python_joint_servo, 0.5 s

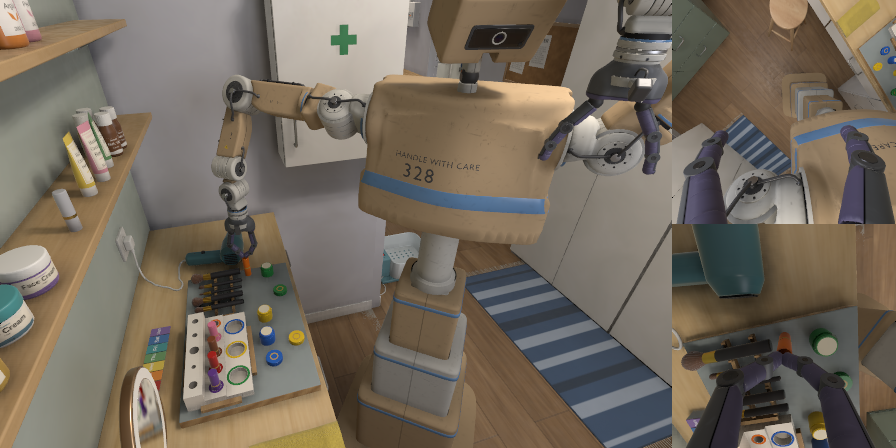R joints 48 101 -113 102 -25 -3 -27, 78 -591 893, 1 -1 -100, -41 91 -1, 0, tips 0 -9 146, 0 4 145. L joints -2 147 71 125 -74 77 -90, 169 231 1386, 0 0 -100, 0 -100 0, 126, tips 0 75 146, 0 -74 147. Torso joints 652. Base. Camera 844 52 1620, -78 -32 -54, -38 93 -1
right.servo_j([0.844, 1.765, -1.970, 1.772, -0.443, -0.059, -0.479])
right.gripper.move(0.000)
right.move_thumb(0.000, -0.009, 0.146)
right.move_index(0.000, 0.004, 0.145)
left.servo_j([-0.036, 2.559, 1.234, 2.177, -1.296, 1.345, -1.577])
left.gripper.move(0.126)
left.move_thumb(0.000, 0.075, 0.146)
left.move_index(0.000, -0.074, 0.147)
torso.move(0.652)
base.move(0.000, 0.000, 0.000)

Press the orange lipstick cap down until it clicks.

right.servo_j([0.922, 1.795, -1.988, 1.801, -0.513, -0.066, -0.488])
right.gripper.move(0.030)
right.move_thumb(0.000, -0.024, 0.146)
right.move_index(0.000, 0.024, 0.147)
left.servo_j([-0.036, 2.558, 1.234, 2.178, -1.296, 1.345, -1.576])
